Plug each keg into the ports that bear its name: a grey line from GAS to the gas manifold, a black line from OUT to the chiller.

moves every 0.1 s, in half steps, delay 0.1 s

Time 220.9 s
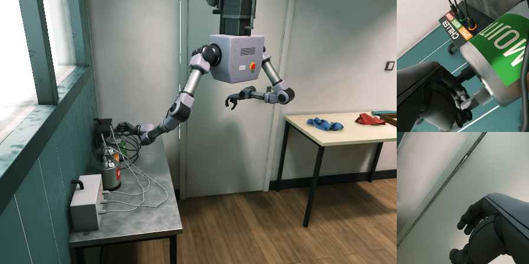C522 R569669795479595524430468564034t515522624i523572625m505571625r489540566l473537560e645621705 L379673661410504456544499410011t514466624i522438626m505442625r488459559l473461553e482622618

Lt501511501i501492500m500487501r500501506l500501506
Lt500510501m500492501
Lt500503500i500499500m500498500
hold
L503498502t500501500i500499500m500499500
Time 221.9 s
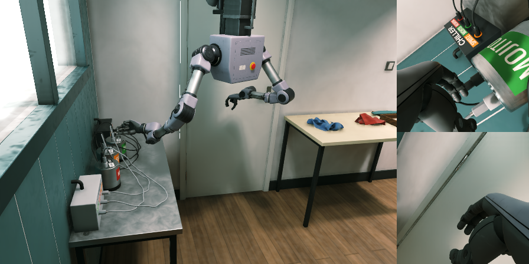C522 R569669795479595524430468564034t515522624i523572625m505571625r489540566l473537560e645621705 L390671667410505456544498410039t515480624i523426625m505426625r489460566l473462560e490624616

L599488534
L601490530
L600488529
L594478528
L591464524
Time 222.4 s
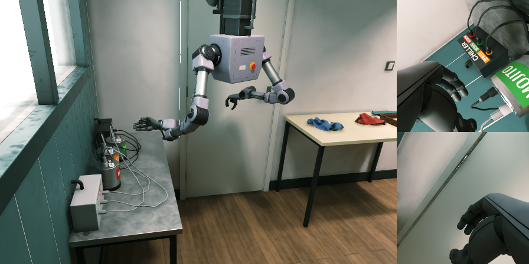C522 R569669795479595524430468564034t515522624i523572625m505571625r489540566l473537560e645621705 L416668675410505456544498410040t515480624i523426625m505426625r489460566l473462560e510626616

L578450518
L566442515
L550446510
L538456507
L520476503
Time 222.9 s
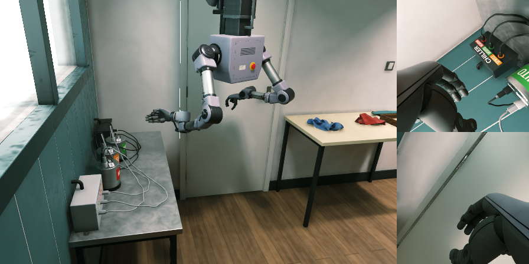C522 R569669795479595524430468564034t515522624i523572625m505571625r489540566l473537560e645621705 L432655678410505456544498410040t515480624i523426625m505426625r489460566l473462560e525623614

L506490501
hold
hold
hold
hold
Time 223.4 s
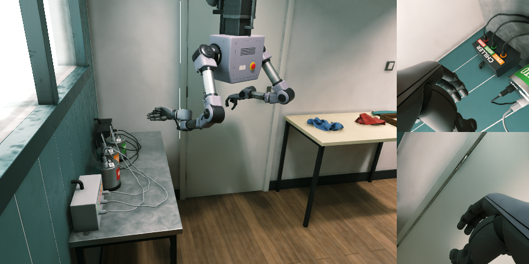C522 R569669795479595524430468564034t515522624i523572625m505571625r489540566l473537560e645621705 L433654679410504456544498410040t515480624i523426625m505426625r489460566l473462560e526623614

hold
hold
hold
hold
hold
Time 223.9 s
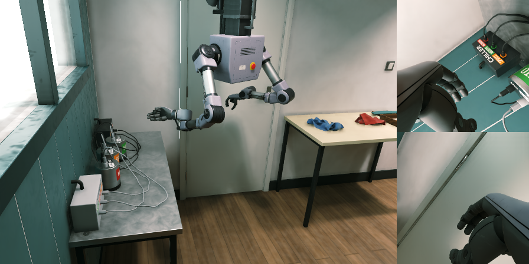C522 R569669795479595524430468564034t515522624i523572625m505571625r489540566l473537560e645621705 L433654679410504456544499410040t515480624i523426625m505426625r489460566l473462560e526623614

done
